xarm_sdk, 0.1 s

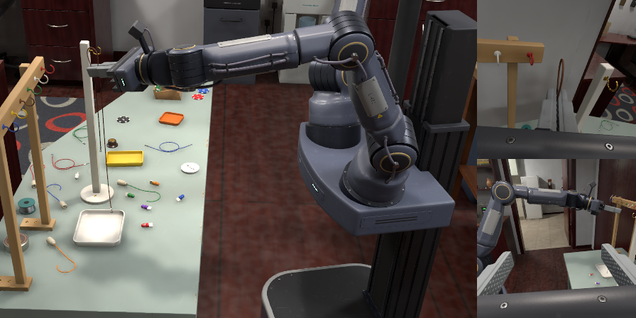R 320 -251 451, 28 96 -7, 96 -28 2, 110. L 719 116 384, 78 -57 -25, -56 -82 13, 1. Camera 713 1367 924, -21 -83 -52, -98 21 5
right.set_servo_cartesian([319.7, -250.6, 451.4, 160.6, -85.8, 93.1])
right.set_gripper_position(850)
left.set_servo_cartesian([719.3, 115.9, 384.4, 152.7, -74.0, -7.9])
left.set_gripper_position(5)

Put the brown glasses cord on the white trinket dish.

right.set_servo_cartesian([319.5, -250.9, 451.4, 159.8, -85.7, 93.8])
left.set_servo_cartesian([721.7, 115.7, 384.8, 160.0, -68.2, -9.8])
left.set_gripper_position(0)
